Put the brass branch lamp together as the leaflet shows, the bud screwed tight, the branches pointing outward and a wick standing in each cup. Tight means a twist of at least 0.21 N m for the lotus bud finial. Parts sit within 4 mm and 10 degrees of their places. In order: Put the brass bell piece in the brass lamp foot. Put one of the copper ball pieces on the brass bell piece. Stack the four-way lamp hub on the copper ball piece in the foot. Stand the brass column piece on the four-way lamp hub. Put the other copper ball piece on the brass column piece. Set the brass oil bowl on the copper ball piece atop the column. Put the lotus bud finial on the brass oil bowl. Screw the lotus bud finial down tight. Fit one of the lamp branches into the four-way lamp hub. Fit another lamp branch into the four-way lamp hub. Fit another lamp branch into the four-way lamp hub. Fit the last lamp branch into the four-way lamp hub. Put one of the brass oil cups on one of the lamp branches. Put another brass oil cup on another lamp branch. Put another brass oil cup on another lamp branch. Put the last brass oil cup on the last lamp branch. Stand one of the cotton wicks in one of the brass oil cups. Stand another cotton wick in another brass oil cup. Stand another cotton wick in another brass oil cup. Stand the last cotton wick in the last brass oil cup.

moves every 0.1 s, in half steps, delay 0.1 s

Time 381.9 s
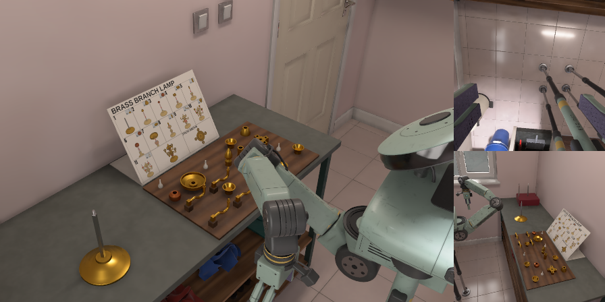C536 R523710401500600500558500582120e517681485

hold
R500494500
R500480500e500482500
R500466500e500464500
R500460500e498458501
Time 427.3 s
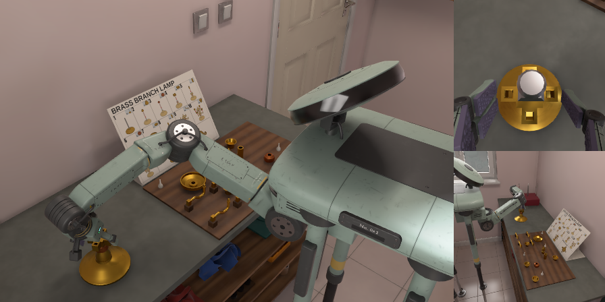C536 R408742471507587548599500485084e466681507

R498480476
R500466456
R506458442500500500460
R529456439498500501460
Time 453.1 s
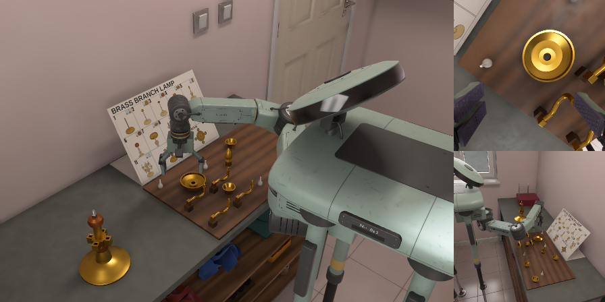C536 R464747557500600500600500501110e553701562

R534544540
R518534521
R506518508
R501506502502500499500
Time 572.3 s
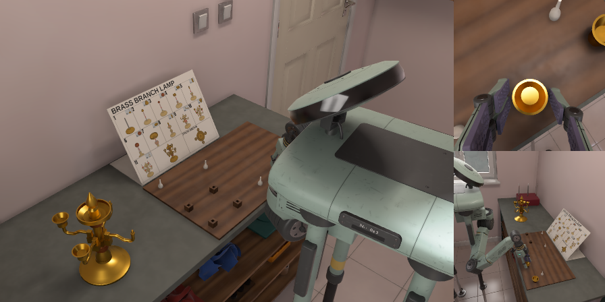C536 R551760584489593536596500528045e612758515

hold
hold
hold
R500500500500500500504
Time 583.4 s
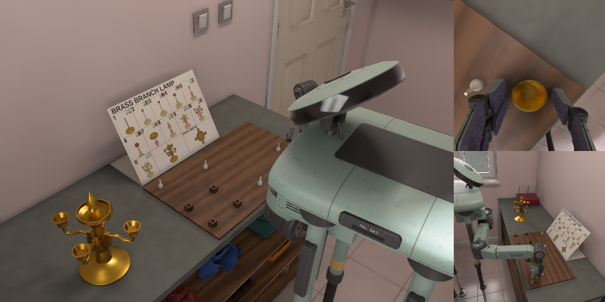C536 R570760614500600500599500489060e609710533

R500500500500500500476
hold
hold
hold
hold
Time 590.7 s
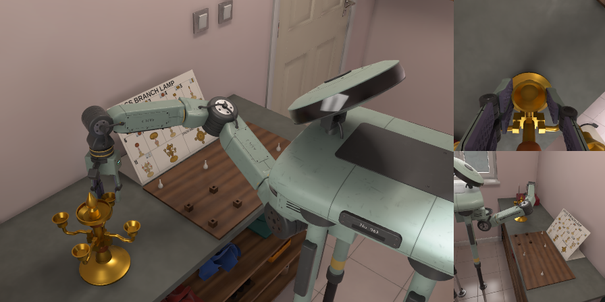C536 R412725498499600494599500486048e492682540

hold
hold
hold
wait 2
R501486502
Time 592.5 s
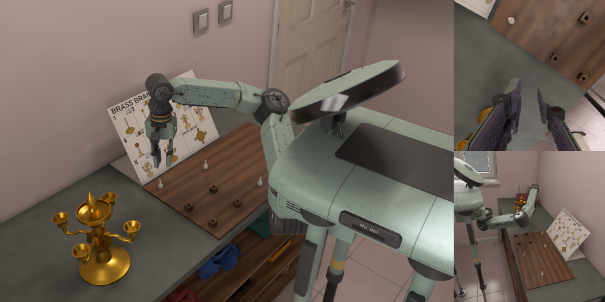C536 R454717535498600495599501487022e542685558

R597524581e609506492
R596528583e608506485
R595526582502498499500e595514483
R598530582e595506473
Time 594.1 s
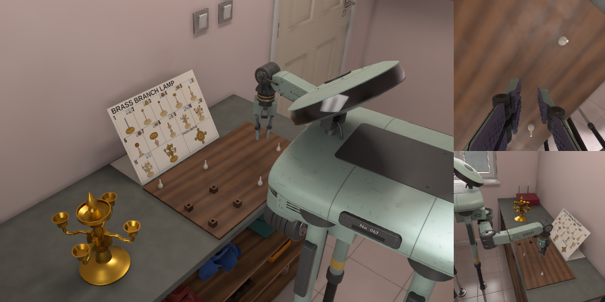C536 R538741608499600498599500489022e597697542

R569540560504500499500
R542536540
R521530522
R506518508
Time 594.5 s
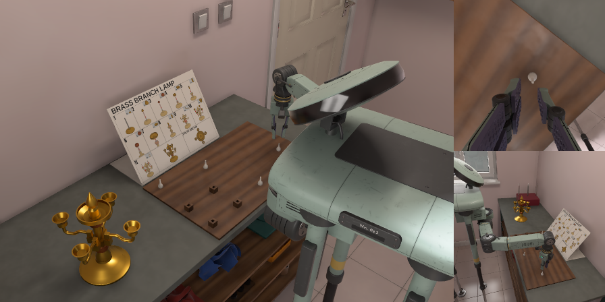C536 R551749619499600499599501489022e598702543

R500506503
R498500501
hold
R500502500
R500510500
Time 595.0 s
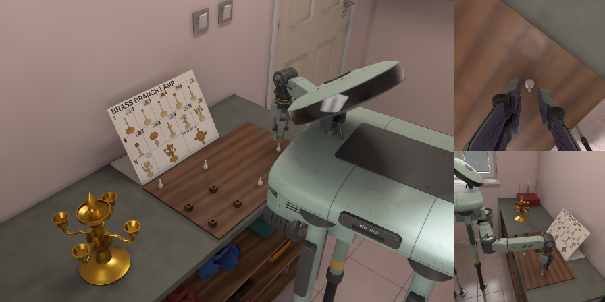C536 R551751620500600500599500489022e598702543

R500520500
R498532501
R500540500
R500534500
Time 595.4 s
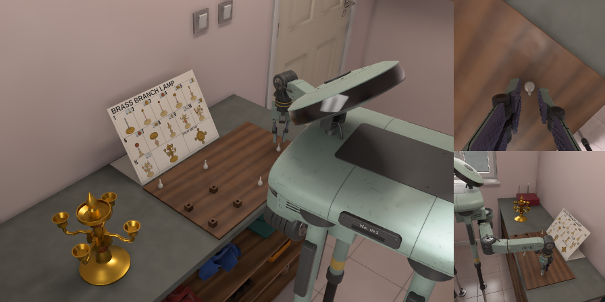C536 R551756620500600500599500489022e599705543

R500522500
R499512498
hold
hold
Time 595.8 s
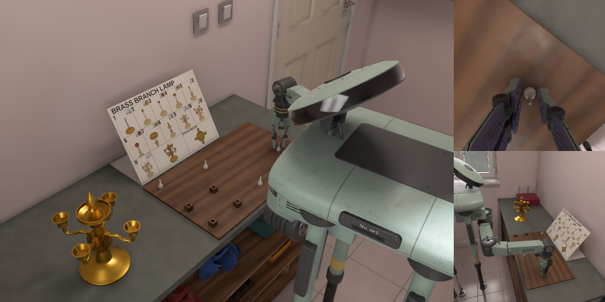C536 R551761619500600500599500489022e599707543

R500500500500500500478
hold
hold
hold
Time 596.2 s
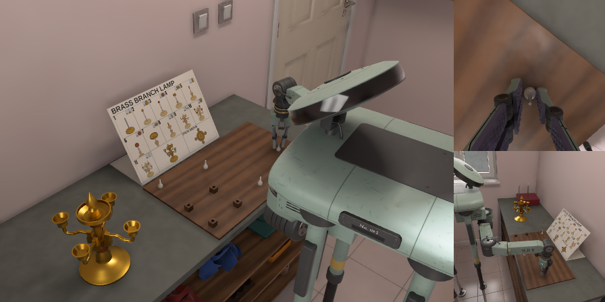C536 R551761619500600500599500489012e599707543

hold
hold
hold
hold
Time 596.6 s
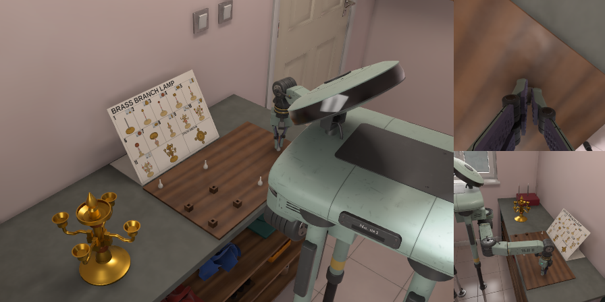C536 R551761619500600500599500489005e599707543

hold
hold
R500486500
R496470495
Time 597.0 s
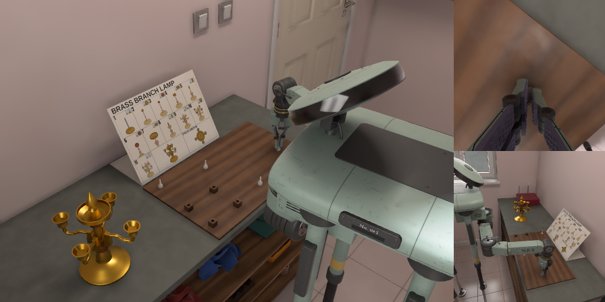C536 R551760619500600500599500489004e599706543

R482460476
R466458453
R448456429
R434456409
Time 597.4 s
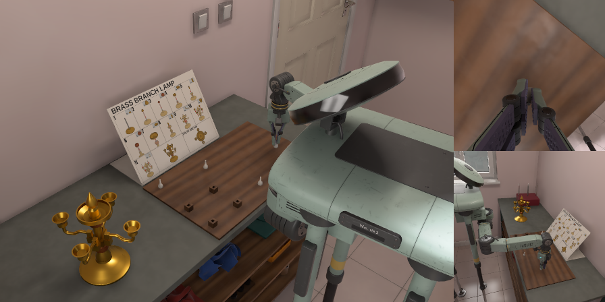C536 R544751610500600501599500489004e601701540

R425456398
R424460397
R422462395
R424462397
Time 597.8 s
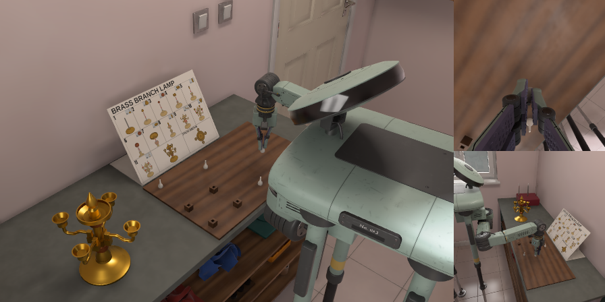C536 R528742588500600501599500489004e602695537

R424462397
R424464397497502500500e480460504
R421462394e470454507
R424462397e462456511
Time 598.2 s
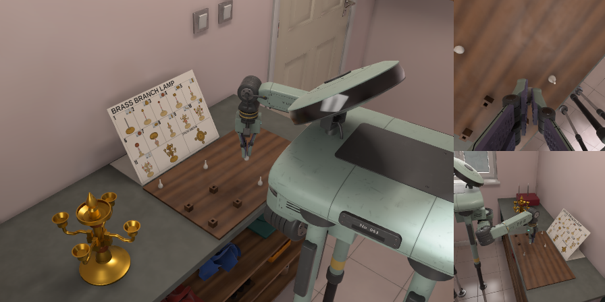C536 R512734565501600501599499488004e597686538

R422462395e454480529
R424464397497500503500e443488538
R422464395e429494546
R422462395e415488545
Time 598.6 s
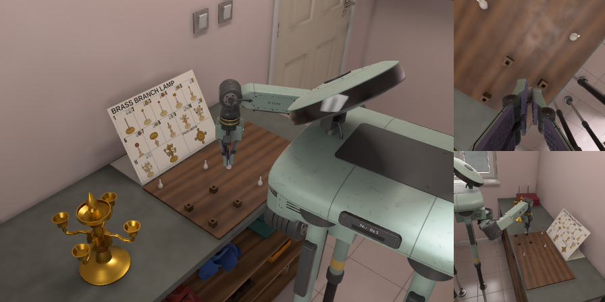C536 R496725542500600501599500488004e585681545

R422464398498502501500e401488544
R423464400e397470529
R422462395e386468523
R424462397e373484523
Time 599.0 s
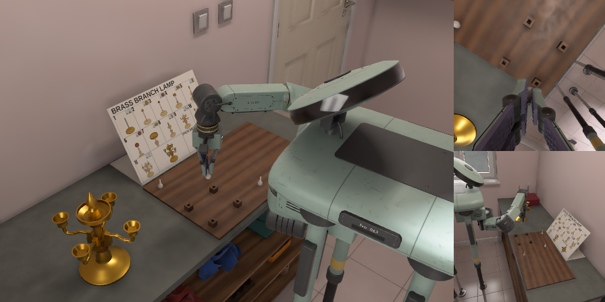C536 R480717519500600501599500487004e562675551

R424464397e361494518
R424464397e359488504
R425464398e359488488
R425464398e354496476
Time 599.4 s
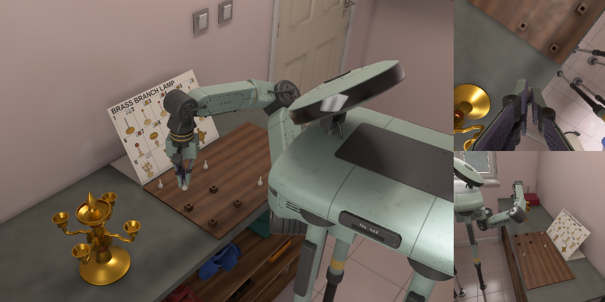C536 R464709497500600501599500487004e531672551

R423466400498502501500e360492461
R418468399e362496449
R413472400e375490433
R410480406e386496426
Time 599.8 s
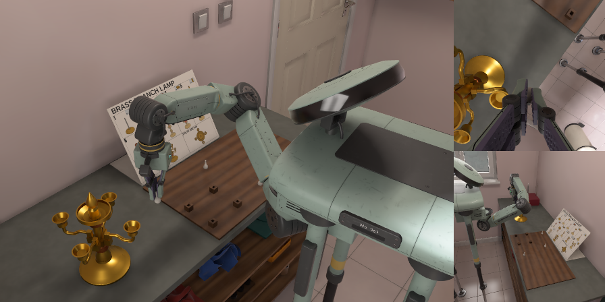C536 R447702475501600500599499486004e501671540

R401490411e386508421
R393502420e401510416
R386518434
R385532448
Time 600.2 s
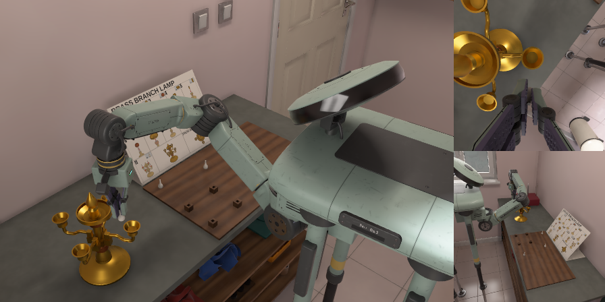C536 R425702457501600500599499486004e479672521

R394544458
R410550468500502503500
R440548482
R469538495
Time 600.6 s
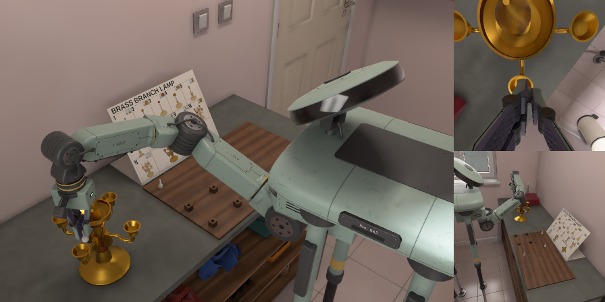C536 R406712449501600500599499485004e468678508

R487522500
hold
R500502503
hold
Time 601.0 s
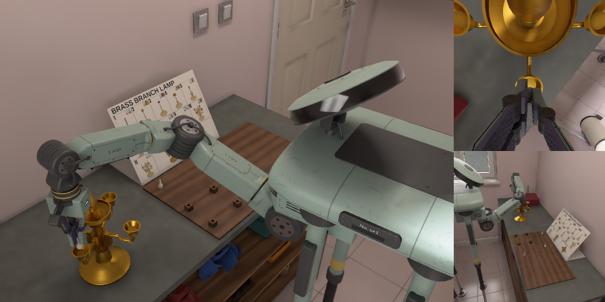C536 R405714449500600500599500485004e468679508

hold
hold
R498510501506500500500
R497522503510500499500
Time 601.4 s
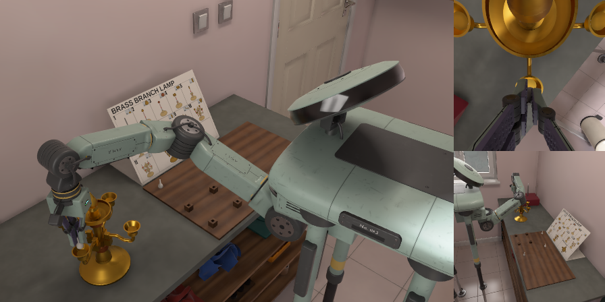C536 R405715449500600501599500485004e468679508

R498528501509500498500
R500526500
R500516500
hold
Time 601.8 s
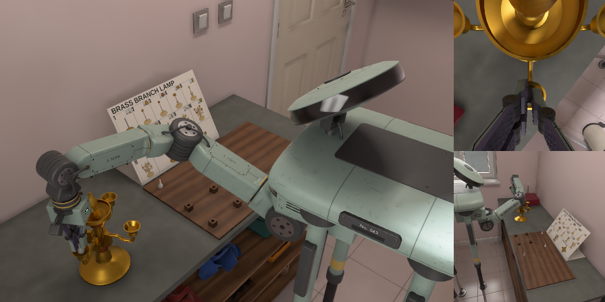C536 R404720449501600505599500485004e467681507

hold
R500500500500500500510
hold
hold
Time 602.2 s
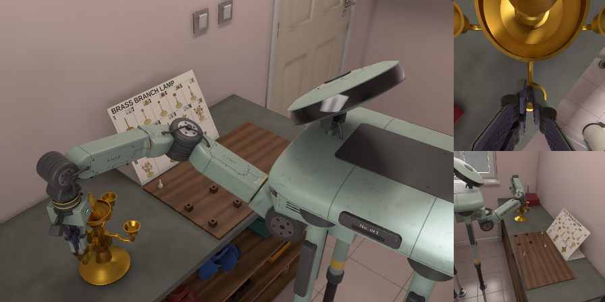C536 R404720449501600505599500485014e467681507

hold
hold
hold
R500482500
R504462502
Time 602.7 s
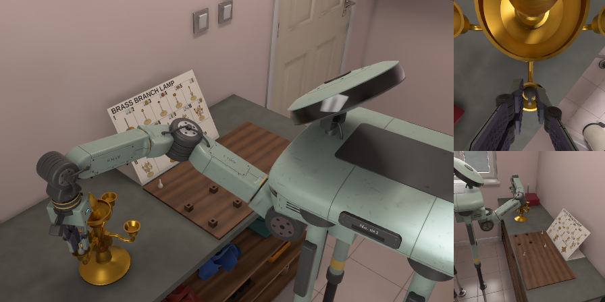C536 R404719449501600505599500485016e467680507

R519444507
R538438520500500500506
R569448539
R596470555499498498500
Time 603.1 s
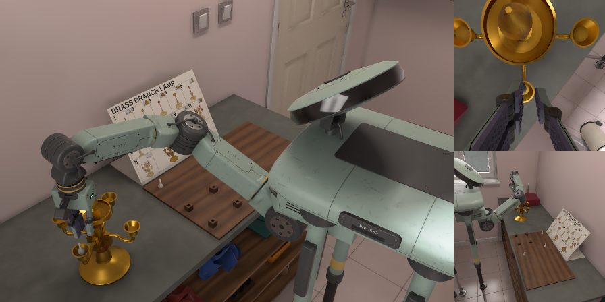C536 R413707454500600505599501485020e473674512

R605494571497498500500
R601514585
R584530599
R563540609497498497500
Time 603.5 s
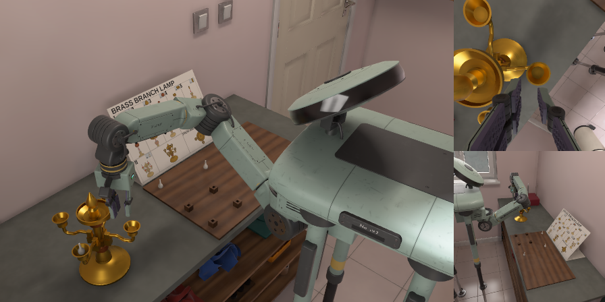C536 R433709472499600504599502486022e490675534

R542550619
R525556623
R512558623
R505558621499500498500e574528545
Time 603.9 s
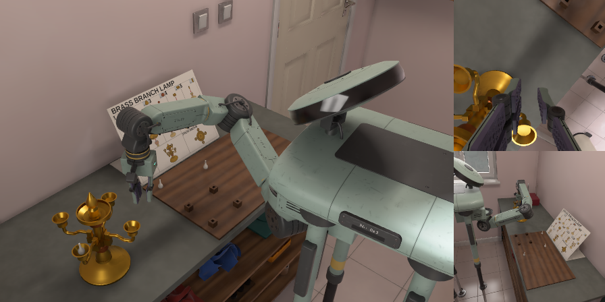C536 R439720498500600503599501487022e506686551

R502558621499498498500e572520536
R502556621
R502560624500500500500e562522524
R503558618498500501500e558510516
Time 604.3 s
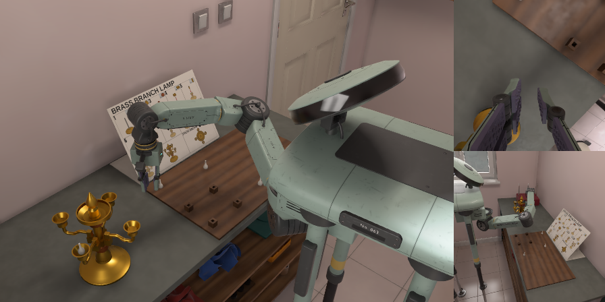C536 R439733524500600501599500488022e520692558

R504556622
R501554617500498500500
R501554609500498500500
R502548598
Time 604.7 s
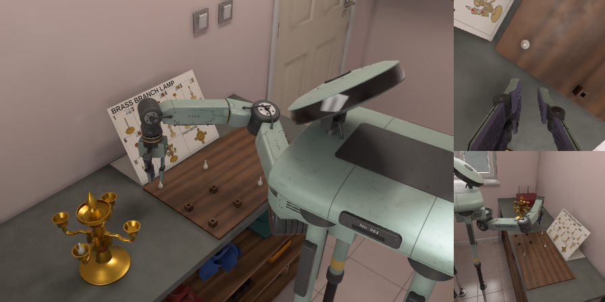C536 R440745550501600500599499489022e528698561

R501534572
R499520545501500502500
R498510520
hold
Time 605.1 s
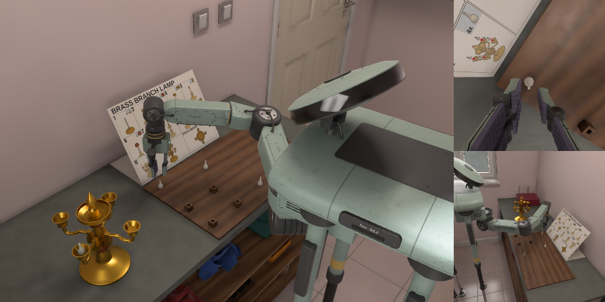C536 R440751561500600500599500489022e529702562

hold
hold
hold
R500510500
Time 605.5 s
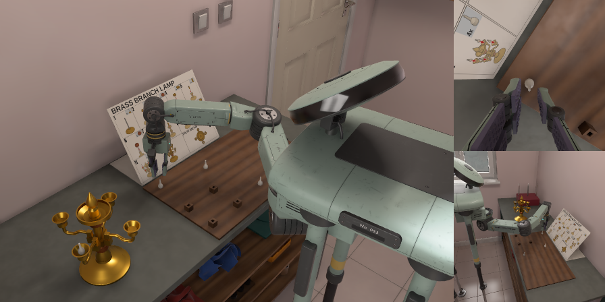C536 R440751561500600500599500489022e529702562

R500522500
R500534500
R500540500
R500534500
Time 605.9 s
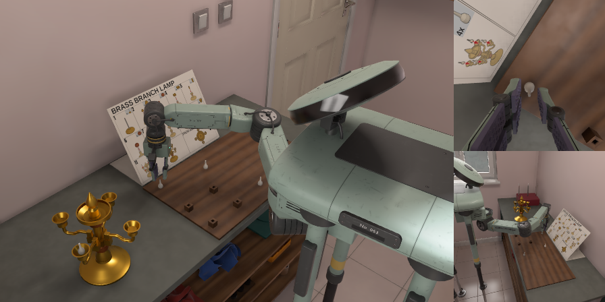C536 R440757561500600500599500489022e530705563

R500524500
R500512500
hold
hold
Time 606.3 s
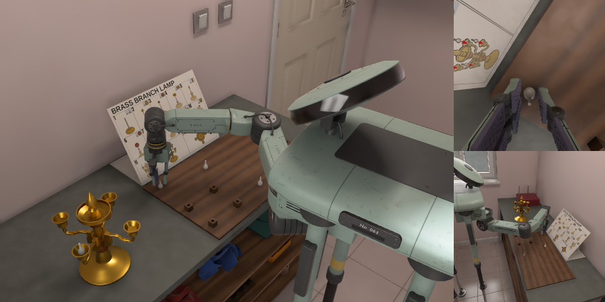C536 R440761561500600500599500489022e530707563

R500500500500500500478
hold
hold
hold
hold
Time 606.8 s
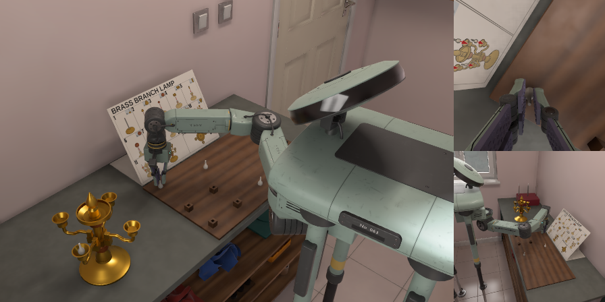C536 R440761561500600500599500489005e530707563

hold
hold
hold
hold
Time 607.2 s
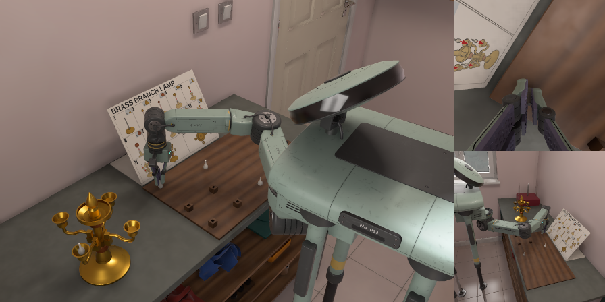C536 R440761561500600500599500489004e530707563

hold
R499486498
R496470495
R486456480
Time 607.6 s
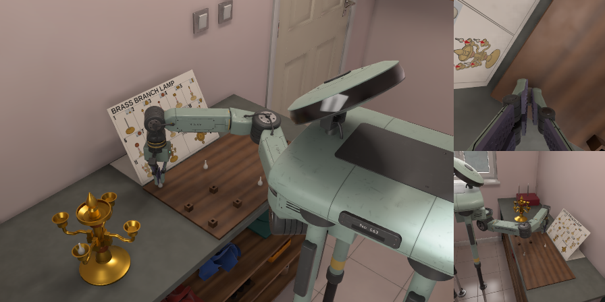C536 R439758561500600500599500489004e529705563

R475448464
R458440441
R448436426500502500500
R442434416
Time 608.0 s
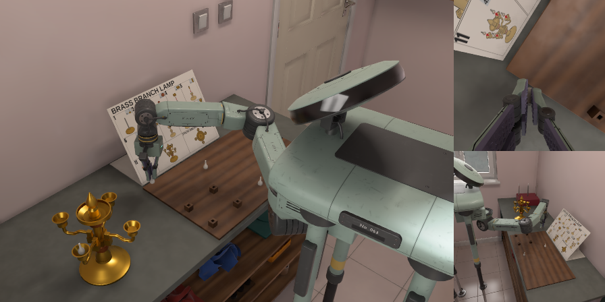C536 R431745549500600500599500488004e520698560

R439436415
R437436412
R438438411500502500500
R439440412
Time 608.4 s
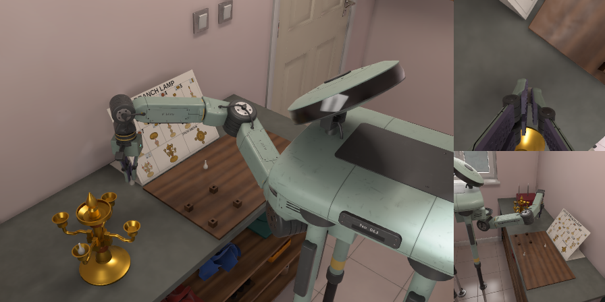C536 R418731529500600500599500488004e503690551

R438440414
R439442412498502501500
R437442409
R437448409
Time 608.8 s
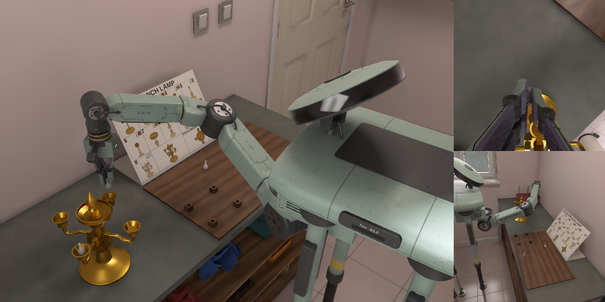C536 R405718510500600500599500486004e487683537

R433452405501502502500
R432462403
R433476405
R438496414
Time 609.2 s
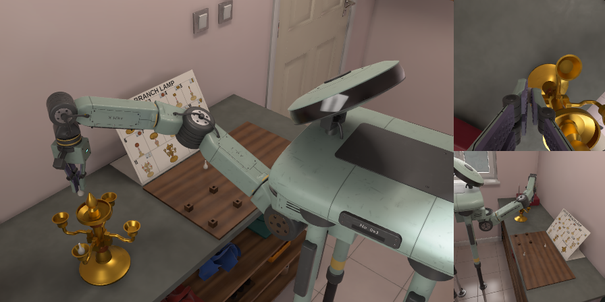C536 R391709489501600500599499485004e471679515

R449514430
R468526456
R483530480
R493520495
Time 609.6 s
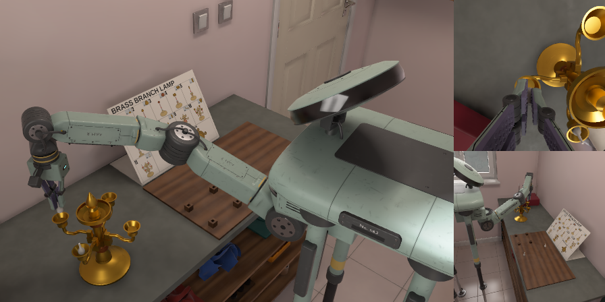C536 R383713478500600500599500485004e465682504

hold
R501500502500502500500
hold
hold
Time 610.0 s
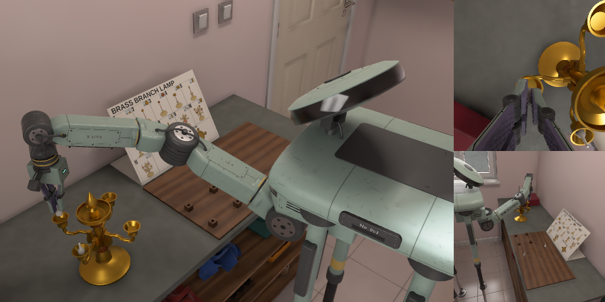C536 R383714478500600500599500485004e465682505

R503514500
R504526499
R503530500
R500524500
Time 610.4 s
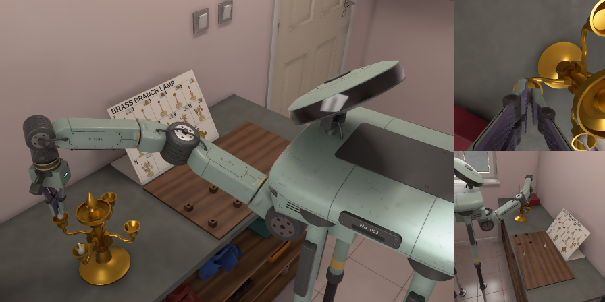C536 R384719478500600500599500485004e465684508

R500514500
hold
hold
R500502500500500500510
hold
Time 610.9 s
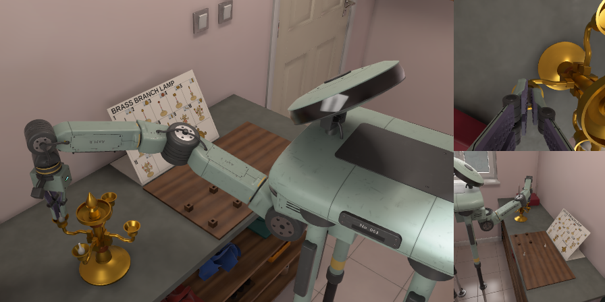C536 R384721478500600500599500485004e465685508

R500500500
hold
hold
hold
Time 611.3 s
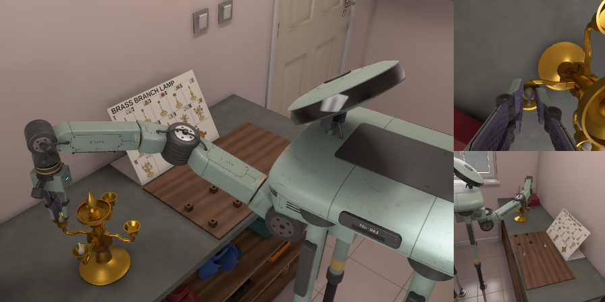C536 R384721478500600500599500485016e465685508

R500484500
R501468504
R501462523
R502468546500498500506
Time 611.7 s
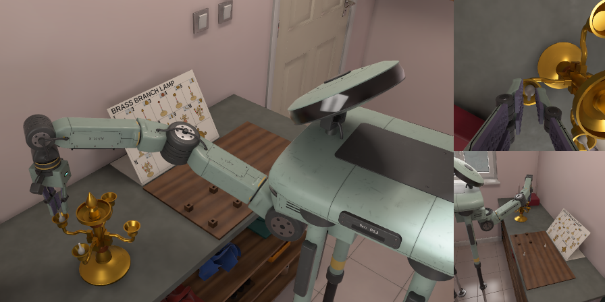C536 R384715480500600500599500485016e465683507

R510484565
R522500578
R545514590
R564520595
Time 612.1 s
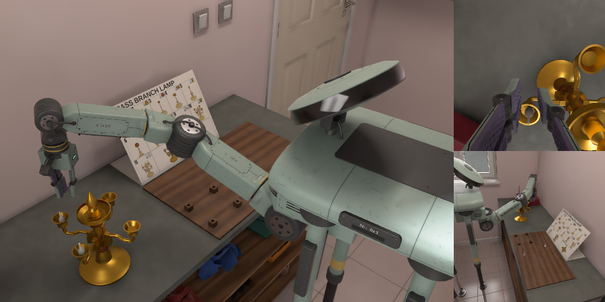C536 R389714496500600500599500485022e472682518

R580526598
R586528592
R588528588500498497500
R588528586
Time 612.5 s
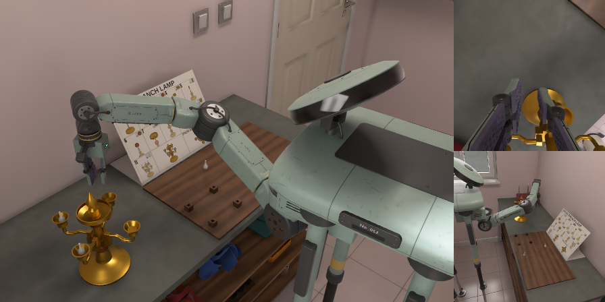C536 R406720517499600501599501486022e490684540

R590530589499498498500
R589530587
R590530589
R592530587
